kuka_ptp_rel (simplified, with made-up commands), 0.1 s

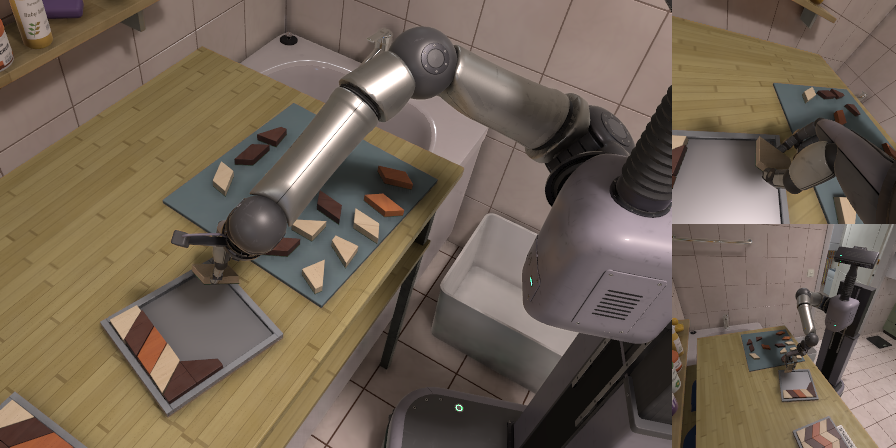R joints 117 -1 49 78 -81 -73 153, 569 31 867, 26 23 -94, 25 -95 -17, 14, tips 13 20 104, 13 56 105, 5 36 54, -9 35 48. Torso joints 686. Base. Camera 350 564 1618, 6 -66 -75, -98 -18 8

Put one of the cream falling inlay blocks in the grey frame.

PTP_REL {A1 -1.08, A2 -2.40, A3 0.73, A4 -3.50, A5 1.28, A6 -0.39, A7 -1.42}
GRIP(0.4)
